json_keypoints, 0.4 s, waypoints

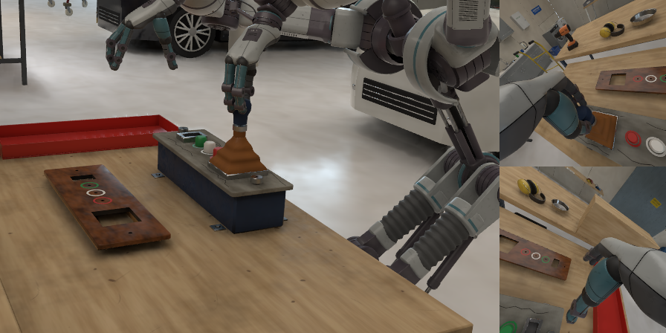R 822 -16 290, 0 0 -100, 100 0 0, 119, tips 21 -14 152, 30 130 154, 6 130 155. L 658 269 259, 1 -2 -100, -63 -78 1, 36, tips 21 -28 153, 30 -85 155, 5 -84 154. Base. Camera 1107 1713 606, -30 -90 -31, -95 30 6
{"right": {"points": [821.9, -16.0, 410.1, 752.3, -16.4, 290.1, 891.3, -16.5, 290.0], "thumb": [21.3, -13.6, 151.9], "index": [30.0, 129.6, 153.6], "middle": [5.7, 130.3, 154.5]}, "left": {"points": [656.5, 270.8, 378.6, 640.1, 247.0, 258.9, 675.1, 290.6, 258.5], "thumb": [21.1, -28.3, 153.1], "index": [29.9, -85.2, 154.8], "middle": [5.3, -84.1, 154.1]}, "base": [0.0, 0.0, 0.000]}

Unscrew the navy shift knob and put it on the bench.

{"right": {"points": [821.7, -16.5, 410.2, 752.0, -16.8, 290.3, 891.0, -16.8, 290.1]}, "left": {"points": [656.8, 270.2, 379.8, 661.7, 249.5, 259.9, 653.7, 290.1, 259.7], "thumb": [23.3, -51.8, 147.4], "index": [29.1, -67.5, 149.9], "middle": [6.5, -76.5, 152.0]}, "base": [-0.1, 0.0, 0.000]}
